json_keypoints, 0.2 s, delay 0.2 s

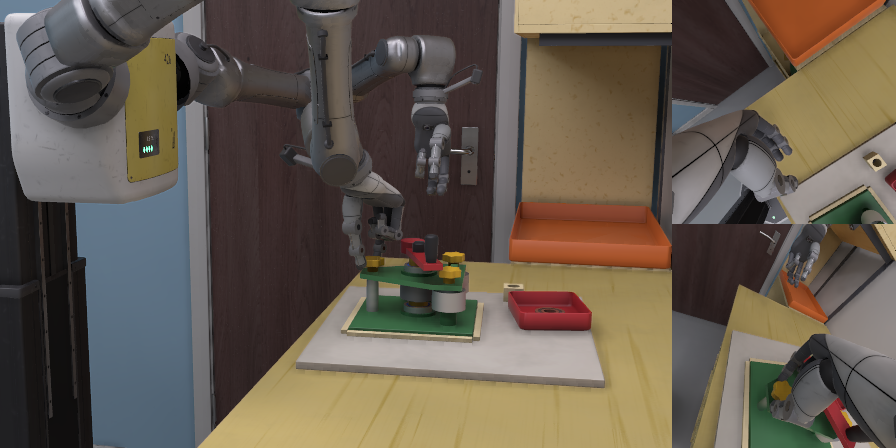R 473 -10 107, 1 2 -100, 52 85 2, 16, tips 15 26 134, 20 70 135, 7 47 72, -11 45 63. L 547 290 188, 0 -71 -71, 0 -71 71, 30, tips 15 -27 135, 26 -74 136, 7 -74 135, -11 -43 71. Base. Camera 675 -1395 411, -18 97 -18, 98 18 0
{"right": {"points": [471.8, -12.0, 227.1, 463.4, -25.1, 106.8, 482.2, 5.6, 107.5], "thumb": [14.6, 26.4, 133.9], "index": [19.9, 69.9, 135.4], "middle": [7.0, 47.3, 72.0], "ring": [-10.7, 44.7, 63.4]}, "left": {"points": [546.6, 375.0, 272.7, 546.9, 272.1, 205.9, 546.9, 307.6, 170.3], "thumb": [14.7, -27.4, 134.5], "index": [25.8, -73.9, 135.6], "middle": [7.0, -73.9, 135.1], "ring": [-10.8, -43.3, 70.9]}, "base": [0.0, 0.0, 0.000]}

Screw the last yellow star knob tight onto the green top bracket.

{"right": {"points": [475.3, -15.5, 264.7, 464.0, -34.7, 144.2, 489.7, 8.4, 145.3], "thumb": [12.5, 16.5, 133.9], "index": [16.6, 83.7, 135.0], "middle": [7.0, 47.3, 77.0], "ring": [-10.7, 43.7, 68.4]}, "left": {"points": [547.5, 374.0, 272.5, 547.8, 271.3, 205.7, 547.7, 306.8, 170.0], "thumb": [14.7, -27.7, 134.6], "index": [25.7, -73.9, 135.6], "middle": [7.0, -73.8, 135.5], "ring": [-10.8, -43.9, 70.3]}, "base": [0.2, -0.1, 0.000]}
